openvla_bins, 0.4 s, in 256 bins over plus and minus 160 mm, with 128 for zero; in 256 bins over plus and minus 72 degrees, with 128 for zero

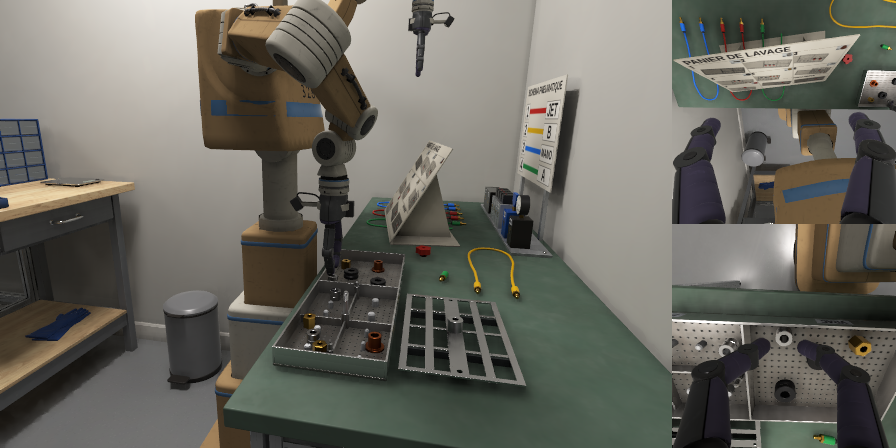R -6 82 835, -1 97 25, 21 -24 95, 27, tips 0 -22 146, 0 21 147. L 239 -445 1171, -1 97 25, -16 25 -96, 126, tips 0 75 146, 0 -74 147. Base. Camera 1218, 1 -97 -25

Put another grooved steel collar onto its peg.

129 144 132 128 125 127 55 128 128 128 128 128 128 128 128 128 128 128 128 255 128 128 128 128 128 128 128 128 128
